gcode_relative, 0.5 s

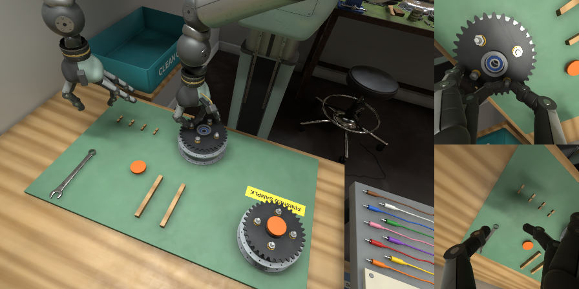R 466 -390 145, -1 0 -100, -64 77 0, 58, tips 0 -39 145, 23 103 129, 0 37 146, -23 101 131. L 381 -135 103, 0 0 -100, 80 -61 0, 7, tips 0 15 143, 23 -79 144, 0 -11 144, -23 -86 142. Base. Camera 869 65 626, -64 -15 -76, -34 94 10

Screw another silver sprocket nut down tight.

T1 G91 G1 X0.0 Y0.0 Z0.0 A0.0 B0.0 C0.0 S58.1
T2 G91 G1 X0.4 Y0.2 Z-0.4 A0.1 B0.0 C6.3 S15.6
T2 M100 (thumb) 0.0 1.6 1.1
T2 M100 (index) 0.0 -17.2 -10.1
T2 M100 (middle) 0.0 -3.9 2.2
T2 M100 (ring) 0.0 -8.8 -7.1
